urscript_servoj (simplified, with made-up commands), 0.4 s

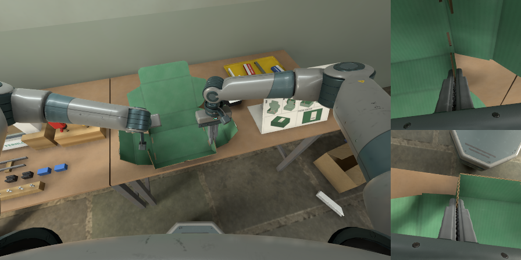R joints 75 22 -103 96 82 -78 62, 520 -73 66, -17 -4 -99, -25 97 0, 2. L joints 73 39 -111 116 30 -78 109, 595 217 69, 51 14 -85, -25 97 1, 3. Torso joints 804. Base. Head 0 56. Camera 126 2 737, 56 0 -83, 0 -100 0
right: servoj([1.3090, 0.3865, -1.7953, 1.6819, 1.4381, -1.3605, 1.0785])
right: rq_move(250)
left: servoj([1.2757, 0.6758, -1.9380, 2.0270, 0.5256, -1.3578, 1.9075])
left: rq_move(250)
set_torso([0.804])
set_base([0.000, 0.000, 0.0000])
set_head([-0.0013, 0.9785])

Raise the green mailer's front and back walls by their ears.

right: servoj([1.2699, 0.2508, -1.7795, 1.3094, 1.6547, -1.4891, 0.8325])
right: rq_move(255)
left: servoj([1.2519, 0.6774, -1.9373, 2.0378, 0.5967, -1.3115, 1.8808])
left: rq_move(255)
set_torso([0.803])
set_base([0.000, 0.000, -0.0002])
set_head([-0.0014, 0.9767])
